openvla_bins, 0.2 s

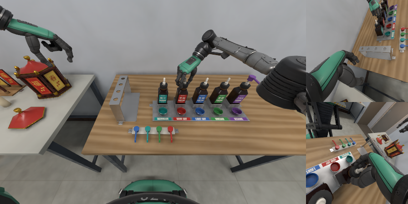R 171 -98 554, -1 68 73, -88 34 -33, 37, tips 15 20 124, 24 72 125, 6 72 125, -10 40 66, -21 39 59. L -369 -162 403, 0 68 73, -73 50 -47, 52, tips 15 -13 124, 23 -80 125, 6 -80 125, -10 -40 66, -22 -39 60. Base. Head 0 41. Camera 519, 0 -68 -73

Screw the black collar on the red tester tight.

128 128 128 128 130 130 57 129 136 125 128 127 127 128 127 127 128 128 127 128 128 128 128 128 128 128 128 128 139 128 128 128 128 128 128 128 128 128 128 128 128 128 128 128 128 128 128 128 128
